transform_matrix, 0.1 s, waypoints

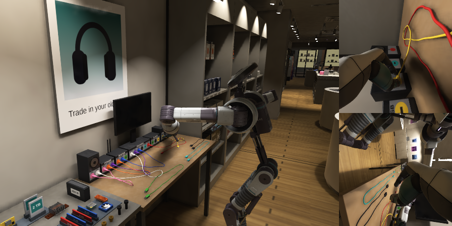R 414 -341 140, 61 44 -66, -50 86 11, 16, tips 21 33 153, 23 84 155, 9 54 92. L 828 -131 59, 82 -5 -58, -4 99 -15, 3, tips 20 -38 153, 26 -67 154, 9 -56 78. Base. Camera -319 1760 835, 49 -84 -24, -86 -50 1
right matrix: -0.617 -0.500 0.608 0.414 -0.262 0.859 0.440 -0.341 -0.742 0.112 -0.661 0.140; gripper: 0.016; thumb: 0.021 0.033 0.153; index: 0.023 0.084 0.155; middle: 0.009 0.054 0.092
left matrix: -0.577 -0.039 0.816 0.828 -0.141 0.989 -0.052 -0.131 -0.804 -0.145 -0.576 0.059; gripper: 0.003; thumb: 0.020 -0.038 0.153; index: 0.026 -0.067 0.154; middle: 0.009 -0.056 0.078
base: 0.000 0.000 0.000

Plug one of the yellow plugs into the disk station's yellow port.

right matrix: -0.620 -0.499 0.605 0.418 -0.259 0.858 0.443 -0.341 -0.741 0.118 -0.661 0.138; thumb: 0.021 0.032 0.153; middle: 0.009 0.054 0.093
left matrix: -0.581 -0.013 0.814 0.831 -0.126 0.989 -0.074 -0.132 -0.804 -0.145 -0.576 0.056; gripper: 0.000; thumb: 0.026 -0.079 0.137; index: 0.031 -0.035 0.137; middle: 0.009 -0.055 0.079
